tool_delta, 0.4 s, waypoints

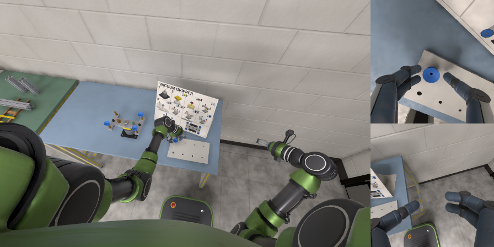R 397 637 277, 23 80 56, 93 -1 -37, 44, tips 0 -31 129, 12 30 131, -12 30 131. L -64 925 434, -5 100 -1, 98 5 17, 43, tips 0 31 145, 12 -29 146, -12 -29 146. Base. Camera 969, 0 85 52, 100 0 0

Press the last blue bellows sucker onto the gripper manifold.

R500500500500500500499t500500500i500500500m500500500 L500500500500500500487t500493501i500507501m500507501 B500500500
